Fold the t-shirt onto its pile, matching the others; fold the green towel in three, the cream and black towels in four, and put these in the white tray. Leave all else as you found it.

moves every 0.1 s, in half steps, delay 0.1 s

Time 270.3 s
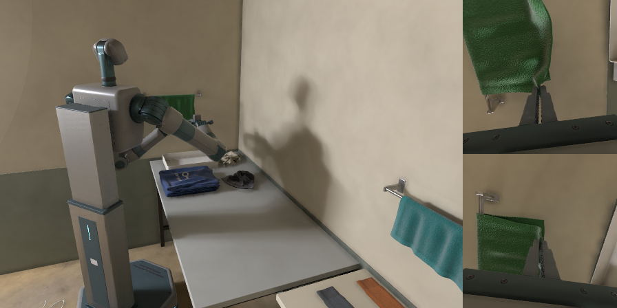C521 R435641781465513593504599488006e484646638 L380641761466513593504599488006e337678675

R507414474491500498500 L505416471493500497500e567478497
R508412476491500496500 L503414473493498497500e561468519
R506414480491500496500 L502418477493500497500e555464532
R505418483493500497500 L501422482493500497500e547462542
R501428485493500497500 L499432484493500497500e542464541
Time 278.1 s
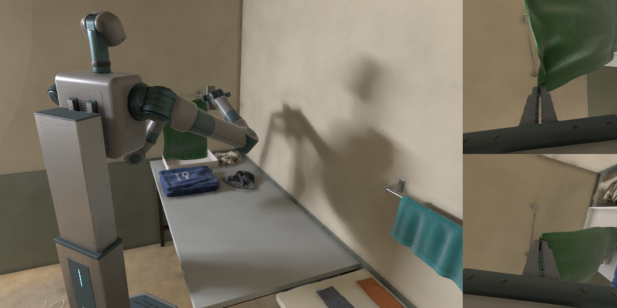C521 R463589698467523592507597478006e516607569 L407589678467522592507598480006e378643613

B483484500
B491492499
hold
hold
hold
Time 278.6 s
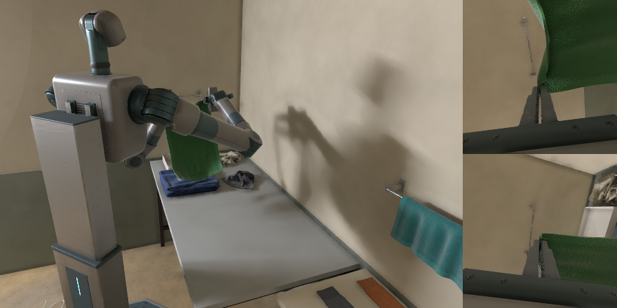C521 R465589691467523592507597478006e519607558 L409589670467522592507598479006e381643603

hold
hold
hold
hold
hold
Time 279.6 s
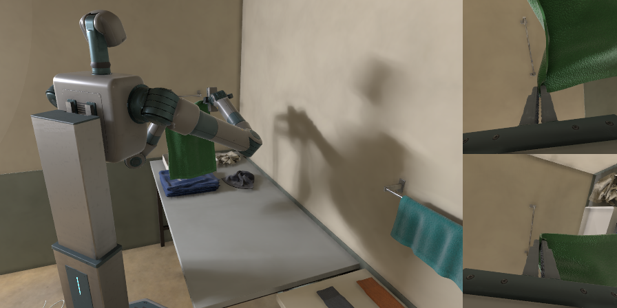C521 R465589691467523592507597478006e520607558 L409589670467522592507598479006e381643603

hold
hold
hold
hold
hold
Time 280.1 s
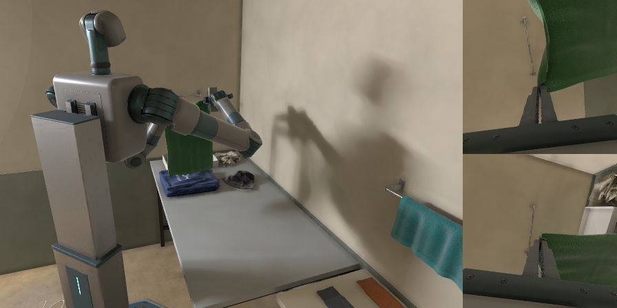C521 R465589691467523592507597478006e520607558 L409589670467522592507598479006e381643603

hold
hold
hold
hold
hold
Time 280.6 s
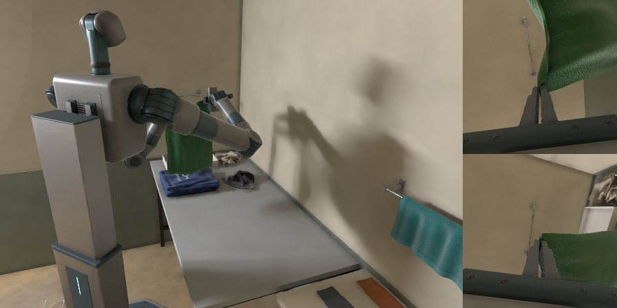C521 R465589691467523592507597478006e520607558 L409589670467522592507598479006e381643603

B500500499
B501501493
B504502483
B506503471
B508504460
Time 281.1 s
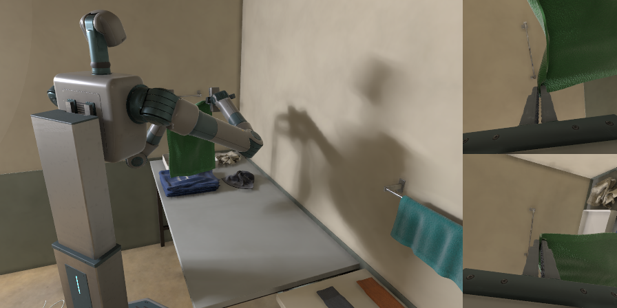C521 R471589689470523593507597478006e521607555 L414589670470522593506598479006e383643603

B511505450
B513506442
B514506435
B514507429
B515507425
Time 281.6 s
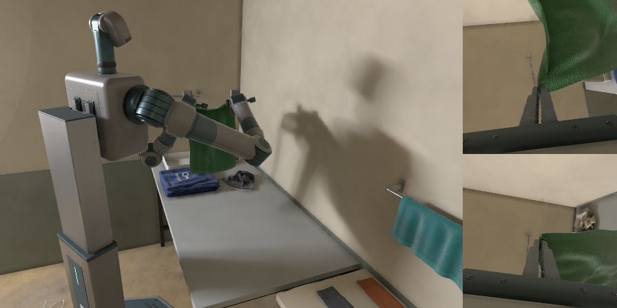C521 R507589672491523597502597477006e526607533 L447589666491522597502598478006e401643608

B516507423
B517507423
B516507425
B515507428
B514507433
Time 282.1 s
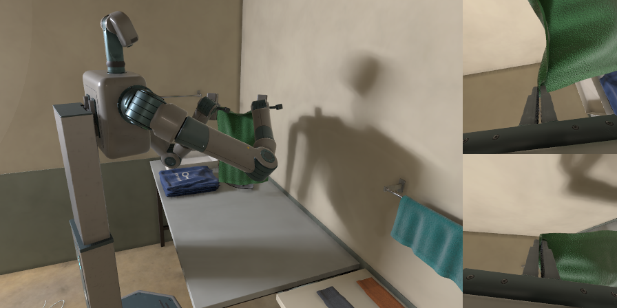C521 R552589635521523595494597478006e526607494 L493589648521522595495598479006e433642606

B512506440
B510505449
B509504458
B507503469
B504502480
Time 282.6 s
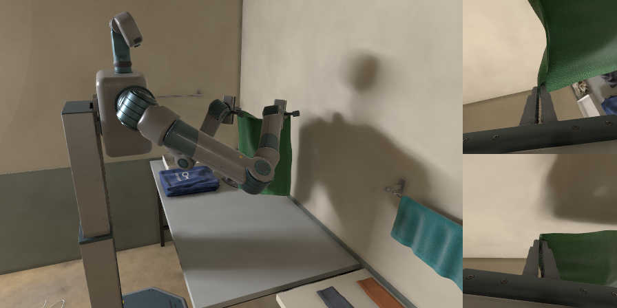C521 R570589609537523590491597479006e520607476 L514589632538522590491598480006e447642601

B501501491
hold
hold
hold
hold
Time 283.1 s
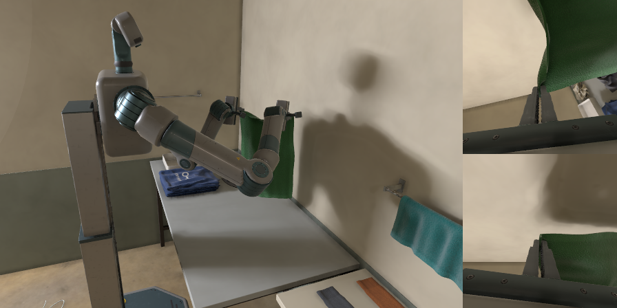C521 R572589605540523589490597479006e519607472 L517589629540522589491598480006e450643600

hold
hold
hold
hold
hold
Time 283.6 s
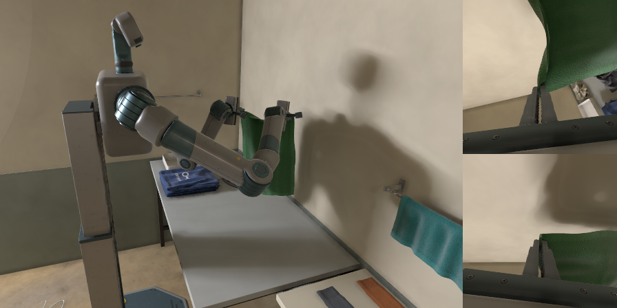C521 R572589605540523589490597479006e519607472 L517589629540522589491598480006e450643600

hold
hold
hold
hold
hold
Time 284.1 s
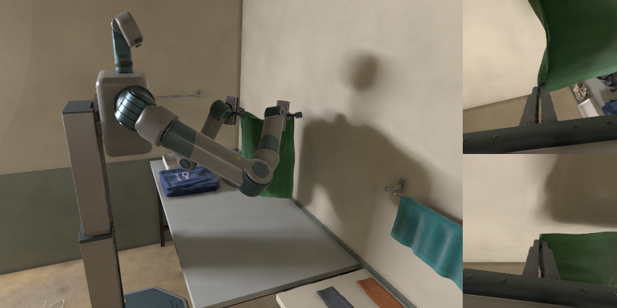C521 R572589605540523589490597479006e519607472 L517589629540522589491598480006e450643600

hold
hold
hold
hold
hold
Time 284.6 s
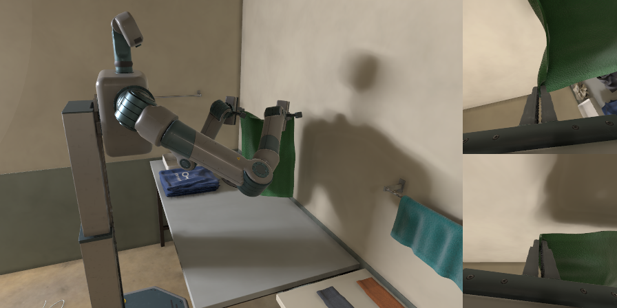C521 R572589605540523589490597479006e519607472 L517589629540522589491598480006e450643600

hold
hold
hold
hold
hold
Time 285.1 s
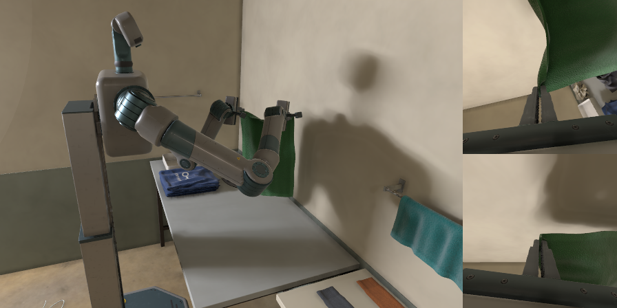C521 R572589605540523589490597479006e519607472 L517589629540522589491598480006e450643600

hold
hold
hold
hold
hold
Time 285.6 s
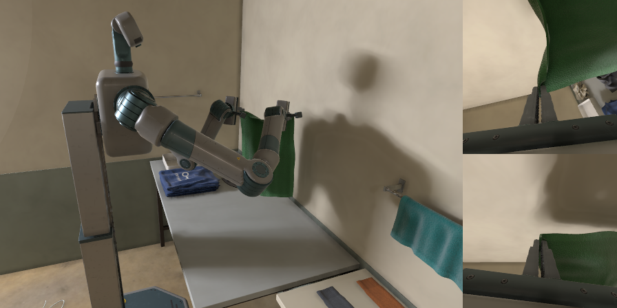C521 R572589605540523589490597479006e519607472 L517589629540522589491598480006e450643600

hold
hold
hold
hold
hold
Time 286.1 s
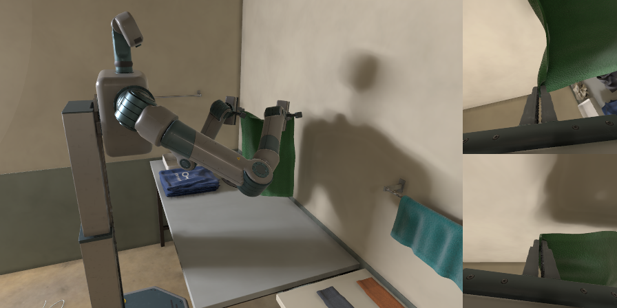C521 R572589605540523589490597479006e519607472 L517589629540522589491598480006e450643600

hold
hold
hold
hold
L496498503e498502492
R496498499498502500500 L499498504498502500500e495504483
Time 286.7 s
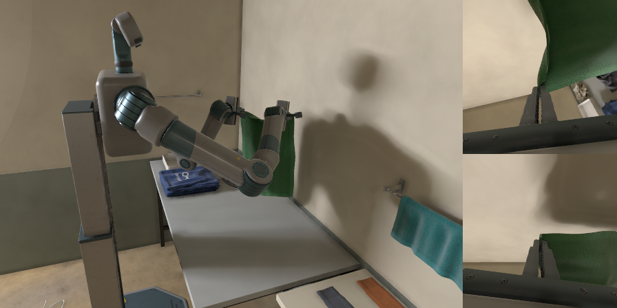C521 R572589605540523589490597479006e519607472 L517589629540522589491598480006e450643600

R498498498498504500500 L501498506498504500500e493504475
R497496496496504503500 L503498506496504503500e495502474
R499498496496506503500 L505498507496506503500e499500482
R499496496496508503500 L508498509496506503500
R501498494494508503500 L508500511494508503500
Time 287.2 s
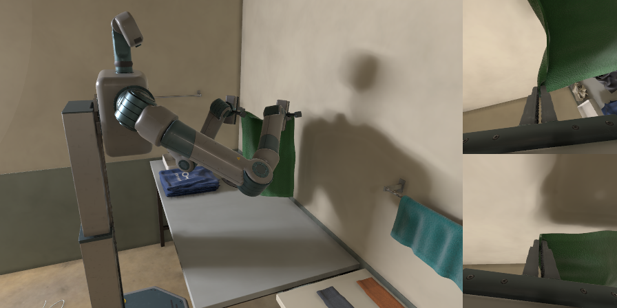C521 R572589604541525588489597478006e519607472 L518589630542524588489597479006e449643596

R500498492493510505500 L510498512493510503500
R502498489491512506500 L515498513491512506500
R502498487491514506500 L519498513491514506500
R503498483489516508500 L523498512489516508500
R504498481489518508500 L525498514489518508500
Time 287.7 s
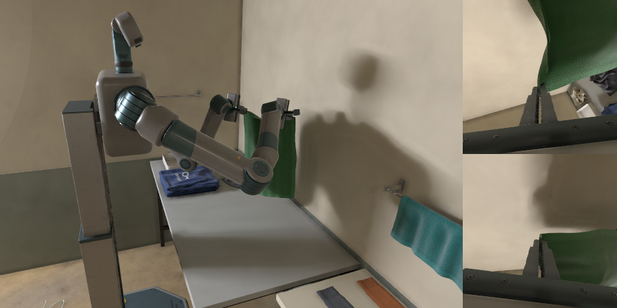C521 R573589602547530583484595475006e519606474 L521589632547530583484596475006e451642596

R506498478487520509500 L529498513487520509500
R506500477485522509500 L531500512485522509500
R507500472484524511500 L535498512484524511500
R507500470482526512500 L537500511482526512500
R506498468482528512500 L541498511482528512500
